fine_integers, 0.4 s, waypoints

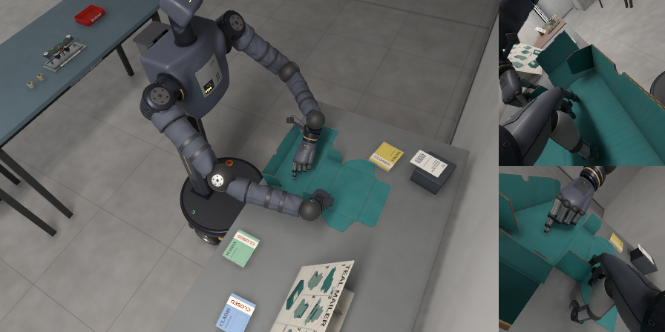R 630 -134 24, 0 5 -100, 0 100 5, 41, tips 15 9 117, 15 85 118, 6 43 74, -10 40 66, -21 39 60. L 490 11 13, 1 -1 -100, -3 100 -1, 70, tips 15 12 122, 15 -102 124, 6 -44 75, -10 -40 67, -21 -39 59. Base. Camera 837 -760 1255, -36 45 -82, 86 51 -10
63007,-13412,2392,54,-31361,-854,4081,1542,859,11706,1520,8540,11830,628,4340,7402,-973,4038,6588,-2148,3927,5997,48951,1077,1342,-519,31313,-172,7027,1506,1242,12223,1534,-10207,12443,603,-4364,7465,-987,-3993,6657,-2129,-3882,5917,0,0,0

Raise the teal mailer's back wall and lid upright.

60861,-13547,2583,-51,-31662,-292,4096,1559,777,11762,1525,8535,11835,629,4353,7383,-978,4071,6565,-2085,3912,5994,48770,1322,28,-502,31406,6,5571,1694,845,12321,1732,-9182,12696,604,-4365,7485,-978,-4037,6626,-2106,-3879,5903,-2,0,1
